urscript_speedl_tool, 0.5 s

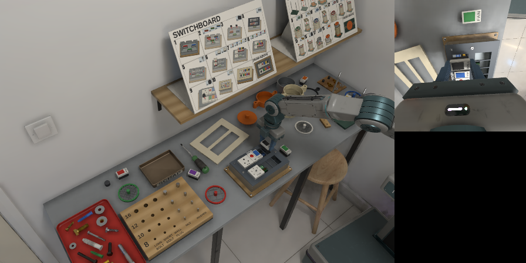R 299 1080 921, 0 100 0, 59 0 -81, 46. Base. Camera 1182, 0 74 68, 100 0 0

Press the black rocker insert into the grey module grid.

speedl(in_tool([0.002, 0.002, 0.028, 0.00, 0.00, 0.00]), a=5)
rq_move(172)
set_base([0.000, 0.000, 0.000])
